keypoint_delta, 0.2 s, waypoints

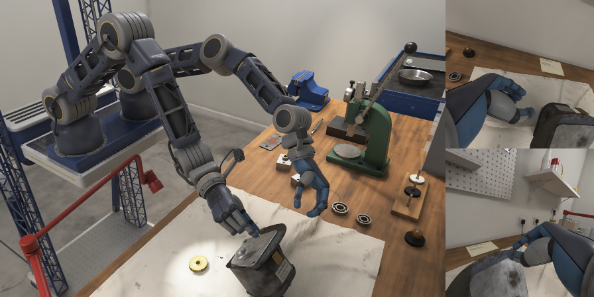R 56 514 501, 70 61 -37, -13 -40 -91, 0, tips 14 31 104, 13 49 105, 6 38 52, -8 36 47. L 182 536 593, -43 51 -75, -88 -44 20, 26, tips 13 -20 105, 17 -59 105, 3 -59 105, -10 -60 102. Camera 704, -1 54 84, 100 1 0

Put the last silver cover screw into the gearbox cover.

R494506488480515487478509480t501509497i502489496m500500500r500500500 L496514487480468500480484495t500500500i500500500m500500500r500500500
